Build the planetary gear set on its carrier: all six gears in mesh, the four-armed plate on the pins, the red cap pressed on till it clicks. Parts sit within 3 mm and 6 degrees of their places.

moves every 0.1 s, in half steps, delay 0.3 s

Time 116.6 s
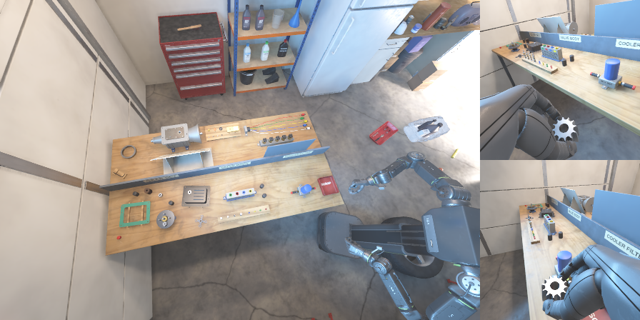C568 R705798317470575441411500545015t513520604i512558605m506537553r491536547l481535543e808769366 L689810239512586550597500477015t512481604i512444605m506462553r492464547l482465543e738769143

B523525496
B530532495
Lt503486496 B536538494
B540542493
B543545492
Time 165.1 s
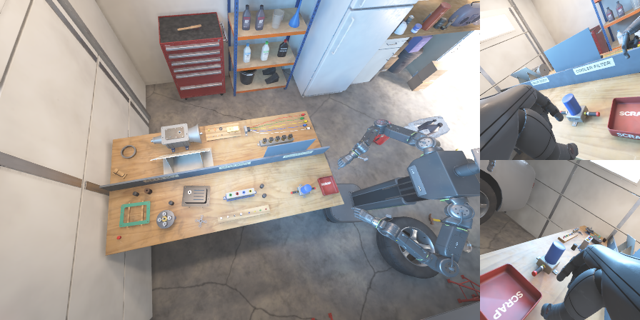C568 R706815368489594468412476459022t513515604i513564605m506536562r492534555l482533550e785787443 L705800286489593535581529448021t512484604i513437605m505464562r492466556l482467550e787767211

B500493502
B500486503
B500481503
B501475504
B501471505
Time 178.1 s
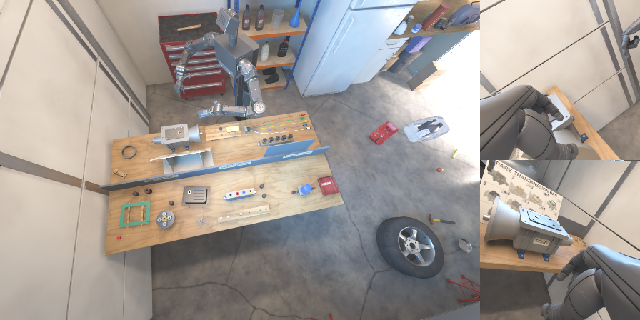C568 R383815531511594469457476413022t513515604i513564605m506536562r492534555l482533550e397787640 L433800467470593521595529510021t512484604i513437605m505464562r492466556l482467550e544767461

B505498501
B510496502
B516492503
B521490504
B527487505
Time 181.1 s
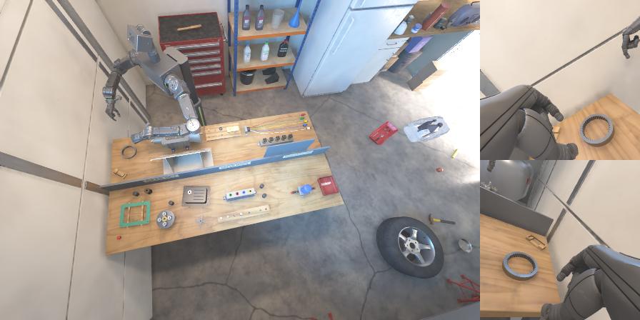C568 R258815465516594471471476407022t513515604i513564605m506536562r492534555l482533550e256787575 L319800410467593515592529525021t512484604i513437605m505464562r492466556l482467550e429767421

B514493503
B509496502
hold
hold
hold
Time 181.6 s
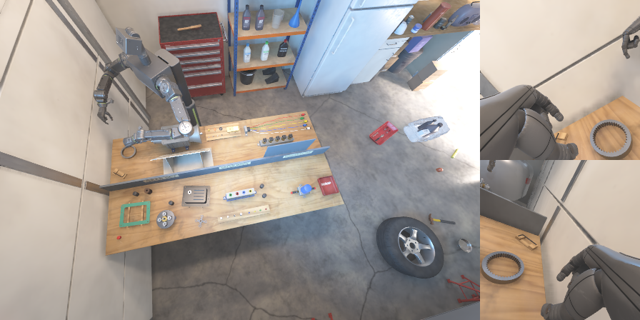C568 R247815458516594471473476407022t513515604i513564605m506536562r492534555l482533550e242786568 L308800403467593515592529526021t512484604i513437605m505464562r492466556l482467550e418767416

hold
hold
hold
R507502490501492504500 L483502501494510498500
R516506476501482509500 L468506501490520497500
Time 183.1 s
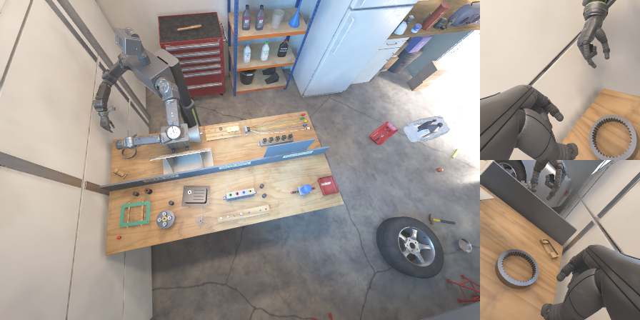C568 R254823443506598481512480403022t513515604i513564605m506536562r492534555l482533550e241789548 L292812401477597507596524484021t512484604i513437605m505464562r492466556l482467550e395776412

R526546458506462521500 L484574504477542493500
R524548461506462523500 L488574505476542495500
R523550467506462523500 L491574503476542495500
R519552472504462520500 L492574504479542494500
R515548479505466518500 L497568503481538494500
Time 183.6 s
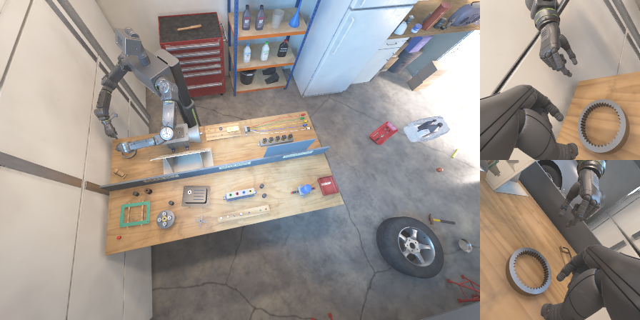C568 R259832432496599485541488410022t513515604i513564605m506536562r492534555l482533550e244790534 L286827401483598498587514452021t512484604i513437605m505464562r492466556l482467550e382781414

R510542488504474516500 L499556504483532495500
R506528495501484511500 L501536504489522496500
R504514501501492504500
hold
L501498503498500499500
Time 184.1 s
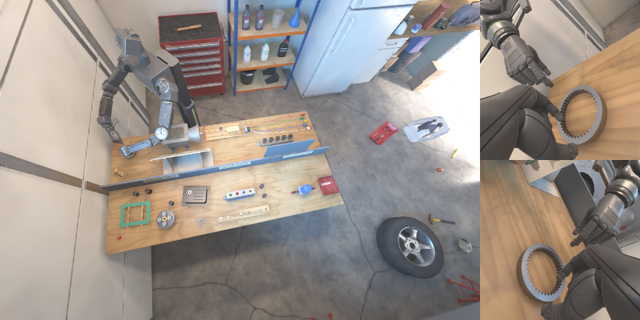C568 R262842427486598487563498423022t513515604i513564605m506536562r492534555l482533550e248791523 L285842401484598489570503428021t512484604i513437605m505464562r492466556l482467550e372785417

hold
hold
hold
R504516495500502500500 L495518503500502500500
R505536489499504502500 L489536503499504502500
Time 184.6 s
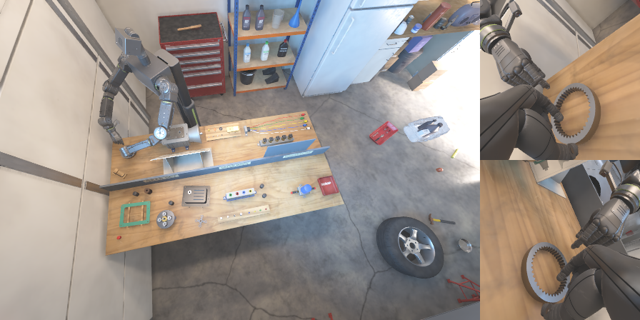C568 R262844426485598487566500425022t513515604i513564605m506536562r492534555l482533550e249791522 L285844401485598486566500425021t512484604i513437605m505464562r492466556l482467550e370785418

R507552485499506502500 L482552503499506502500
R507554483499508502500 L481556500499508502500
R508548488 L485550502
R504540493498506499500t500503500i500497500 L491542503t500497500i500503500
R504534499t500505500i500495500 L496532505498502499500t500495500i500505500
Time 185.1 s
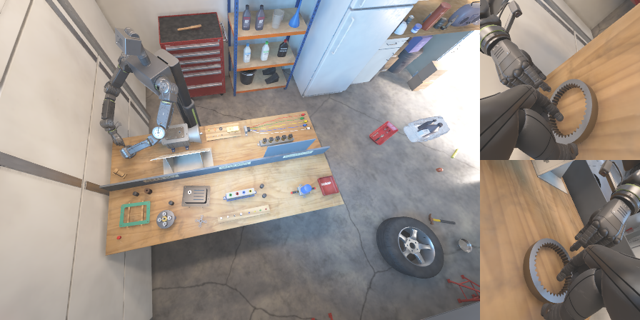C568 R262850424484598487564500423022t513515604i513564605m506536562r492534555l482533550e251793520 L282850401484598487564500423021t512484604i513437605m505464562r492466556l482467550e367787420

R502528501i500495500 L501526504i500505500
Rt500504500i500495500 L501516504t500496500i500506500
R502506501t500504500i500495500 Lt500497500i500506500
R501502503t499504500i500495500 L501502503t500497500i500506500
Rt499504500i500495500 Lt500497500i500506500
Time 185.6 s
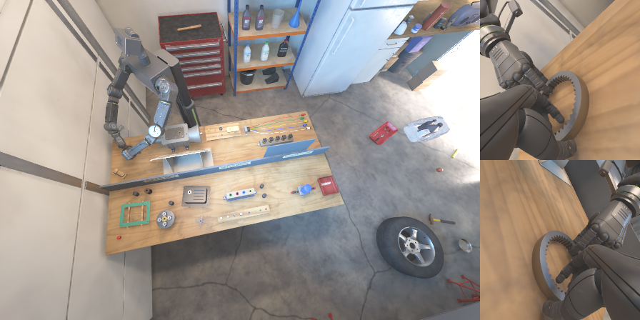C568 R263858423484598487562500421016t513519604i513559605m506536562r492534555l482533550e256796517 L280858401483598487562500422014t512480604i513441606m505464562r492466556l482467550e358789424

Rt500504500i501495500 Lt500496500i500506500
Rt500504500i500495500 Li500506500
Rt500504500i500495500 Lt500496500i500505500
Rt500504500i500499500 Lt500496500i500501499
Rt500505500 Lt500496500
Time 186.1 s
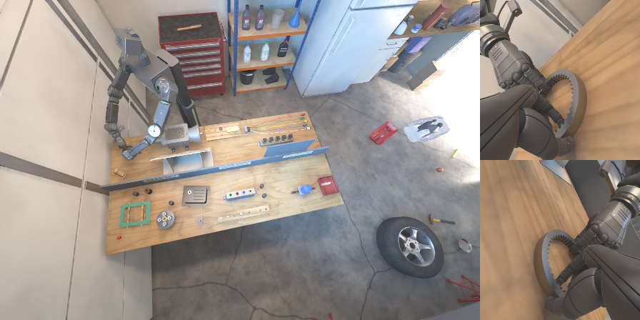C568 R263859423484598487562500421007t513525604i513552606m506536562r492534555l482533550e256796517 L280859401483598487562500422006t513475604i513449606m505464562r492466556l482467550e357789425

Rt501508498i502489497 Lt501486495i503519492m500500499r500500499l500500499
Rt503523490i505473488m500500498r500500498l500500498 Lt504471486i507534482m501500498r500500497l501500498
Rt505536479i508462475m500500497 Lt505466481i509538476m501500497
Rt506539474i510460470r500500498l501500498 Lt503473486i506530483l501499498
Rt506539474i509461470m500500497r500500498l501500498 Lt502481492i504521490m500500497r500500498l501500498
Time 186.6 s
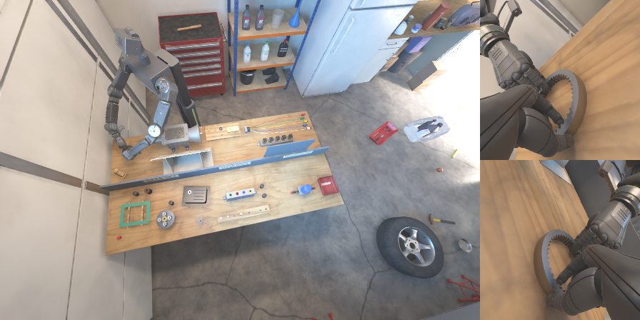C568 R263859423484598487562500421002t513528605i513550606m506536562r492534555l482533550e256796517 L280859401483598487562500422002t513472604i513451605m505464562r492466555l482467550e357789425

Rt504533481i507466478m500500497r500500498 Lt502482493i504520491r500500498
Rt503525488i506472485r500500498l500500498 Lt502480491i504522489m500500497r500500498l500500498
Rt502517493i504478490m500500497r500500498l500500498 Lt502481493i504520491r500500498l500500498
R501496503r500500498 Lm500500497r500500498
R501496503t503521491i505476489m500500497r500500498l500500498 L503496503i504520490r500500498l500500498
Rt502519492i504478490r500500498
R501496503m500500498r500501498l500501498 Lm500499498r500499498l500499498
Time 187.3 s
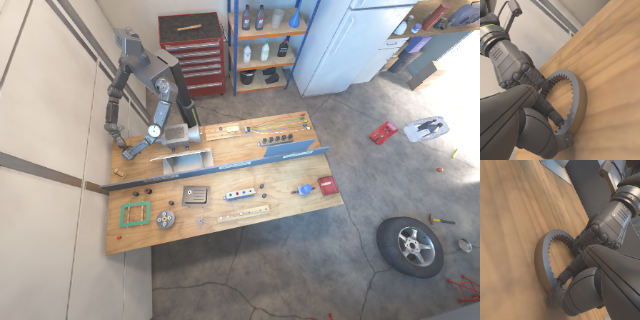C568 R263859423484598487562499421000t513530604i513548605m506537556r492534551l482533546e256796517 L280859401483598487562500422001t513472604i514454605m506464556r492466551l482467546e357789425

Rt503523489i505475487m500501498 Lt503477490i505524487
Lt503473487i506527484
Rt503527486i505471483r500501499l500501499 Lt503477490i505524487r500499499l500499499
Rt503526487i505472484 Lt503478491i505522488
R503480503t502519492i504479490 L503480503t502479492i504522489
R501454503t502523490i504475487r499501499 L503454503t503475489i505526486r499499499e519482479
R502426507499498502500t502522490i504476488 L505426506t503471486i506529482e539476468
R506410514499496502500t502521491i504477489 L510410516500498500500t504468482i507532478e552472461
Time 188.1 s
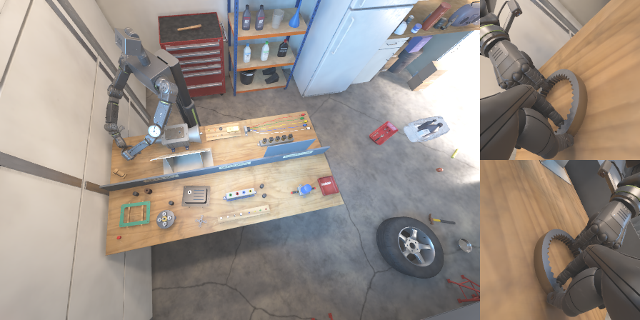C568 R263859423484598487562500421000t513530604i514548606m506538552r492536547l482535543e256796517 L280859401484598487562500422001t513472604i514455605m506462553r492465547l482465543e357789425

R509402526500496500500t503525488i505473485 L515402528500496500500t505464479i508535474
R512400535500494500500t503529485i506469482 L518400537500494500500t505462476i509537471
R513400540t504533482i507466478e460466529 L520402544500494500500
R514404544500494500500t505536478i508463474e461466530 L519404548500494500500
R515406546503494499500t506539474i509461470e464466529 L520406550502494501500i509538470
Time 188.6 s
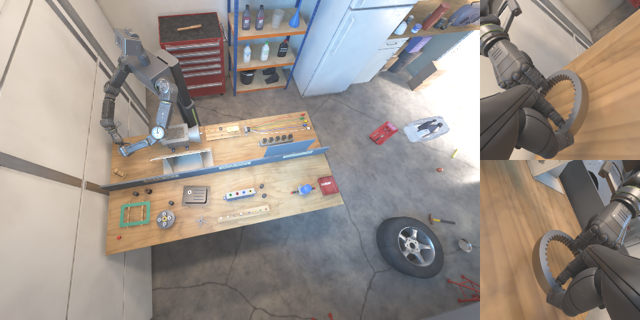C568 R264844425483598486563500422000t514530604i514548606m506538552r491536547l482535543e251792520 L282844403484598486563500423001t513472604i514455605m506462553r491464547l482465543e367785419

R516408549503494499500e466468529 L521408553502494501500
R518408551500494500500t506538475e470468530 L523410555500494500500
R519410554500494500500e472468531 L522408559500494500500
R520412558500494500500 L523410561
R520414558500494500500 L522412563501496498500
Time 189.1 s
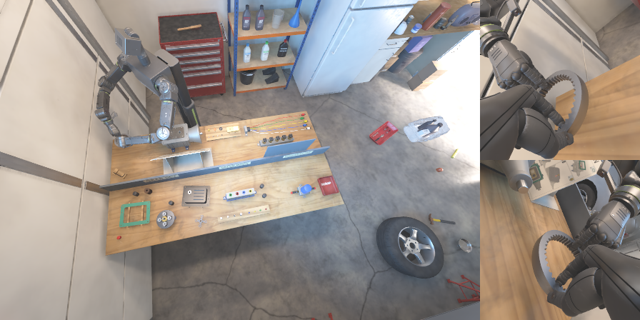C568 R267825433484598486566500425000t513531604i514548606m506538552r491536547l482535543e243786528 L285826413484598486567500426000t513471604i514454605m506462553r491464547l482465543e378779413

R520418558502494501500 L523416561501494498500
R518424556503494499500 L522424559
R516440545 L519440548500496500500
L511464531
R507482513500498500500 L506482514
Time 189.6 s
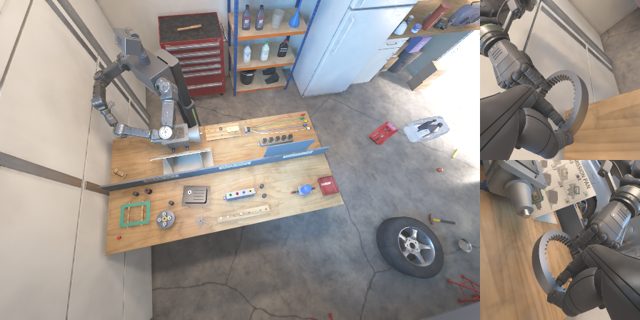C568 R271808445484598485569500428000t513531604i514548606m506538552r491536547l482535543e237779535 L290808425485598485570500428000t513471603i514454605m506462553r491464547l482465543e384773410

hold
hold
hold
hold
B497502499
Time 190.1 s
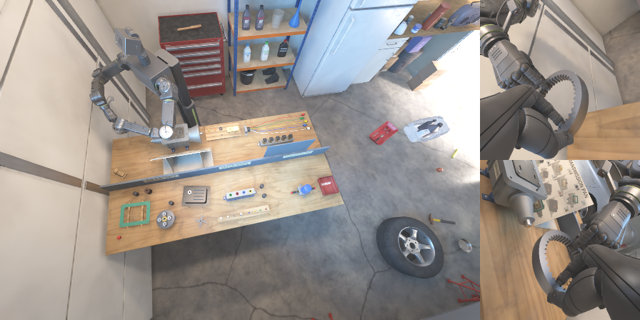C568 R272802449485598485570500429000t513531604i514548605m506538552r491536547l482535543e235777538 L292802429485598485571500429000t513471604i514454605m506462553r491464547l482465543e386771410

B491504498
B484507497
B477510496
B471513495
B465516494
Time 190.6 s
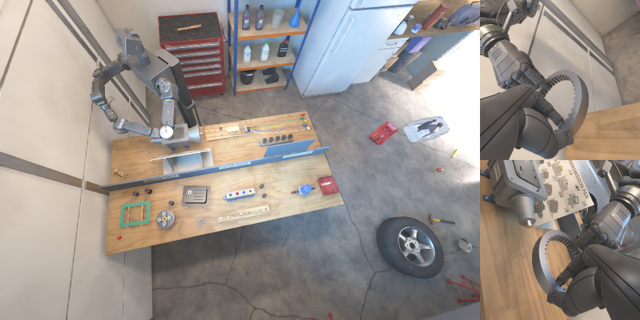C568 R273802450485598485570500429000t513531604i514548605m506538552r491536547l482535543e237776539 L293803430485598485570500429000t513471604i514454605m506462553r491464547l482465543e387771410

B460519493
B455521492
B450523491
B446524490
B443526490
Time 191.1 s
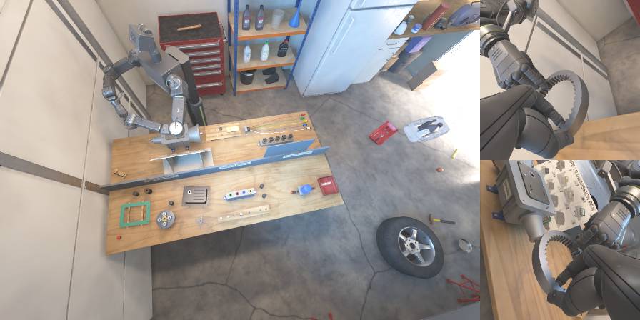C568 R291802461485598485569500427000t513531604i514548605m506538552r491536547l482535543e254776549 L310802441484598486569500427000t513471604i514454605m506462553r491464547l482465543e402771417

R503496503 B440528489
B438529489
B436529488
B435530488
B435530488
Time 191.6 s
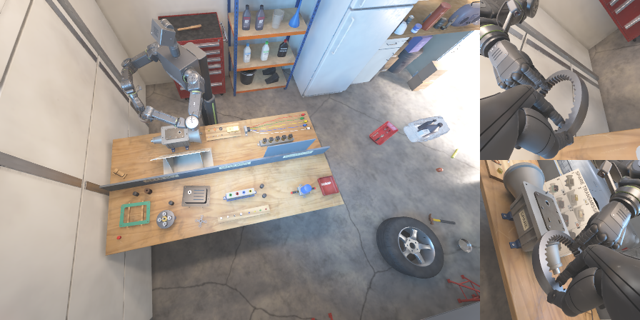C568 R319802478484598486566500425000t513531604i514548605m506538552r491536547l482535543e284776567 L337802457484598486566500425000t513471604i514454605m506462553r491464547l482465543e427771430

B436530489
B437529489
B438529489
B441527489
B444526490
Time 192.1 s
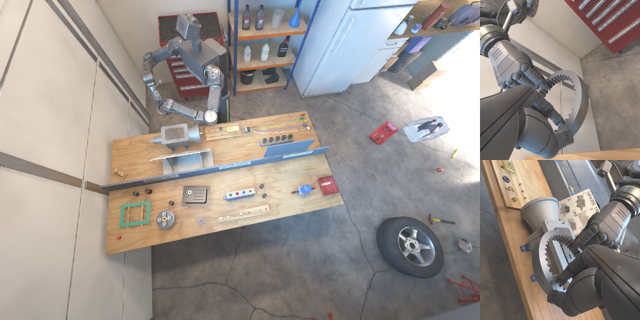C568 R352802496484598487562500422000t513531604i514548605m506538552r491536547l482535543e322776587 L370802474483598487562500422000t513471604i514454605m506462553r491464547l482465543e458771443

B448524490
B452522491
B456520492
B461518493
B468515494
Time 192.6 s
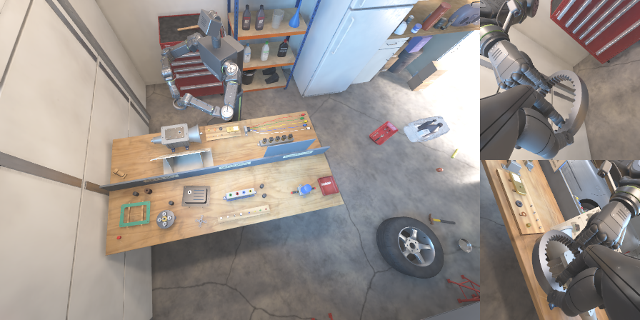C568 R382802511483598487559500419000t513531604i514548605m506538552r491536547l482535543e356777603 L398802488483598488559500419000t513471604i514454605m506462553r491464547l482465543e486771454

B474512496
B480509497
B486506497
B493503498
B496501499
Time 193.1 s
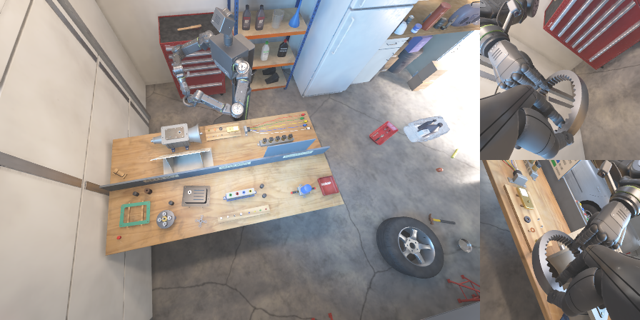C568 R400802518483598488557500418000t513531604i514548605m506538552r491536547l482535543e377777612 L416802496482598488557500418000t513471604i514454605m506462553r491464547l482465543e504771460

B494502499
B487504498
B479505497
B472507495
B466509494
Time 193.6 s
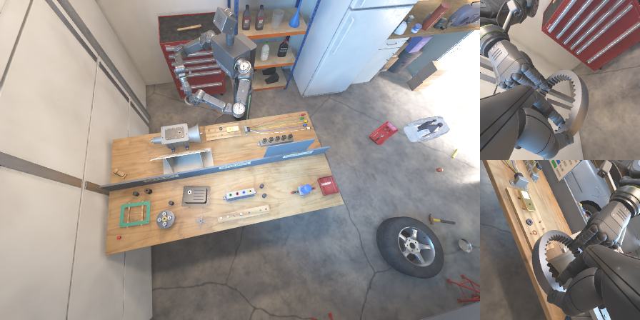C568 R403803520483598488557500418000t513531604i514548605m506538552r491536547l482535543e383777614 L419803497483598488557500418000t513471604i514454605m506462553r491464547l482465543e508771461

B460511493
B454512492
B449513491
B445514490
B441516489
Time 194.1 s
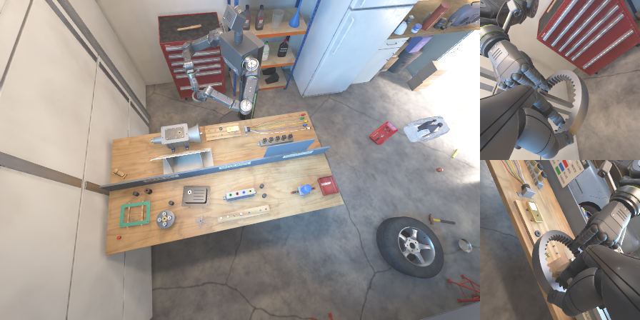C568 R419802531483598488555500416000t513531604i514548605m506538552r491536547l482535543e398776624 L434802507482598488555500417000t513471604i514454605m506462553r491464547l482465543e521771468

B437517489
B434517489
B432518488
B432519488
B431519488
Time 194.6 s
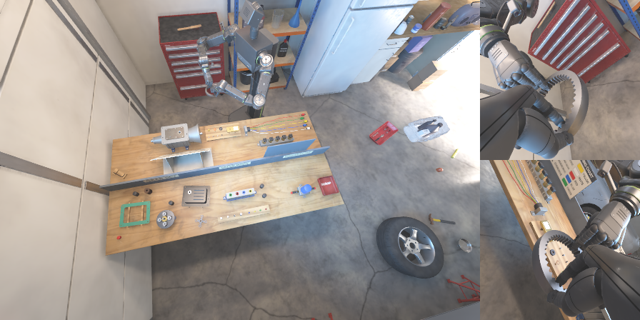C568 R447802548482598489552500414000t513531604i514548605m506538552r491536547l482535543e429776641 L462802524482598489552500414000t513471604i514454605m506462553r491464547l482465543e546771481

B431518488
B432518488
B434517488
Lt504463477i509538469 B436517489
B439516489
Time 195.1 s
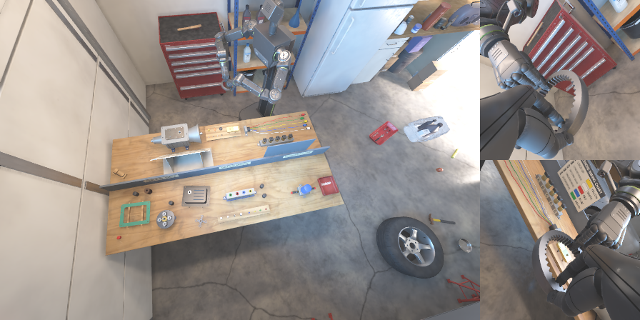C568 R481802566482598490548500412000t513531604i514548605m506538552r491536547l482535543e467777660 L495802542481598490548500412000t513471604i514454605m506462553r491464547l482465543e576771495

B443515490
B448514491
B453513492
B458511492
B464509493
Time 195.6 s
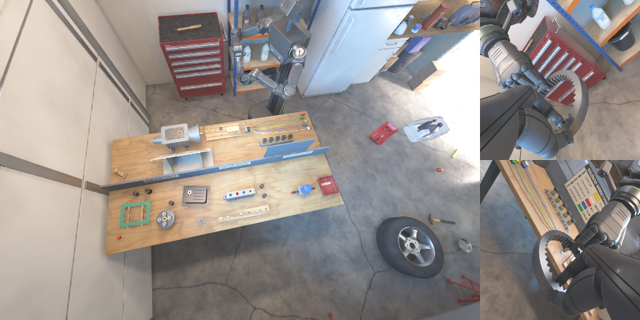C568 R512802582481598491544500410000t513531604i514548605m506538552r491536547l482535543e503777676 L525802557481598491544500410000t513471604i514454605m506462553r491464547l482465543e604771507

B470508495
B477506496
B484504497
B491502498
B495502499
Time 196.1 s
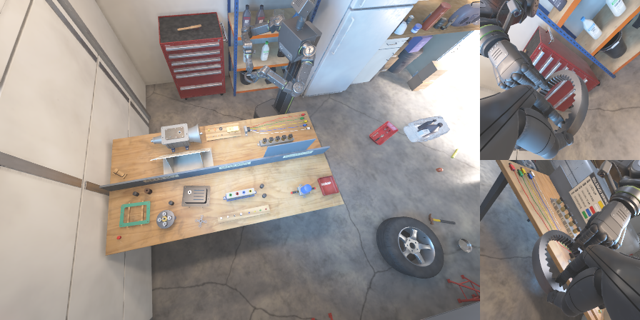C568 R531802590481598491542500409000t513531604i514548605m506538552r491536547l482535543e526777686 L543802565480598491542500409000t513471604i514454605m506462553r491464547l482465543e623771513

B494504499
B487510498
B477516496
B469521494
B462526492
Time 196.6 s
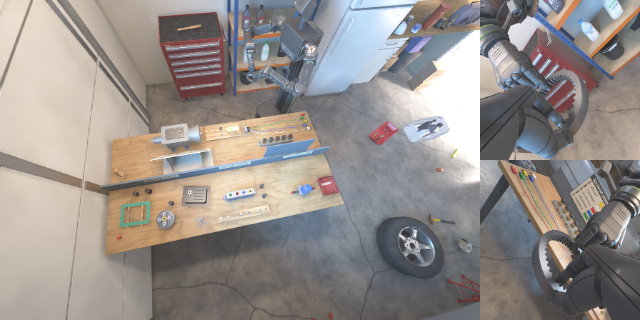C568 R535803592481598491541500409000t513531604i514548605m506538552r491536547l482535543e532777688 L546803566481598491541500409000t513471604i514454605m506462553r491464547l482465543e628771515

B457530491
Rt506537476i510461469 B452533490
B449536490
B446538489
B445539489
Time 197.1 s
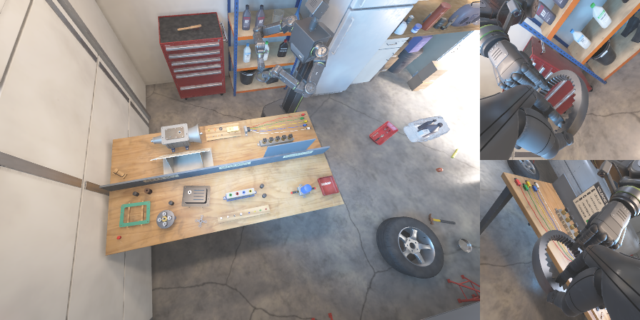C568 R559802593481598492539500408000t513531604i514548605m506538552r491536547l482535543e554776689 L569802567480598492539500408000t513471604i514454605m506462553r491464547l482465543e646771513

B445539489
B446538489
B449535489
B453533490
B458529491
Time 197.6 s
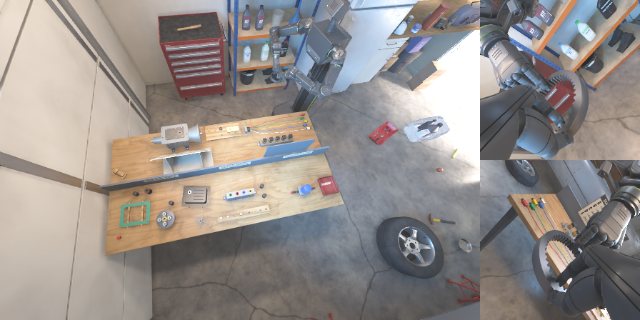C568 R593802592480598492535500406000t513531604i513548605m506538552r491536547l482535543e592776688 L603802566480598493535500406000t513471604i514454605m506462553r491464547l482465543e677771509

B464525493
B471520494
B478515496
B486509497
B494504499
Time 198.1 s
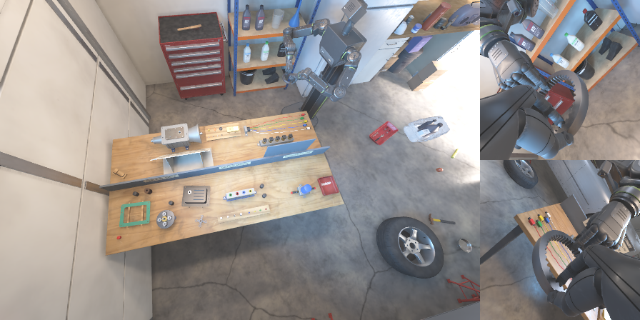C568 R620802591480598493532500405000t513531604i513548605m506538552r491536547l482535543e624777687 L629802564479598494532500405000t513471604i514454605m506462553r491464547l482465543e702771505

B499505499
B498513498
B496523496
L514494494500500500500 B493532495
B492540494
